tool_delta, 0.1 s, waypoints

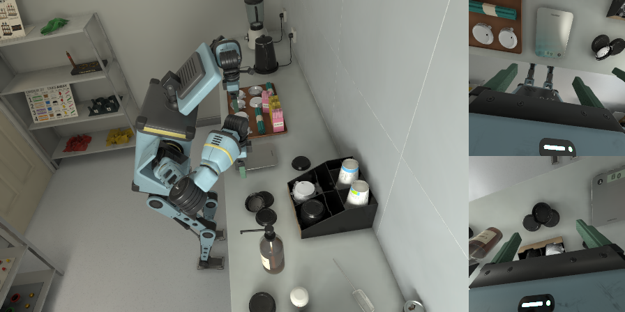R -101 918 893, -1 100 0, 0 0 100, 110. L -111 810 1186, 0 100 0, 0 0 -100, 110. Base. Camera 1165, -10 69 72, 99 15 0

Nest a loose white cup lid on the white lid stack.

R500500500499500500500 L502498502
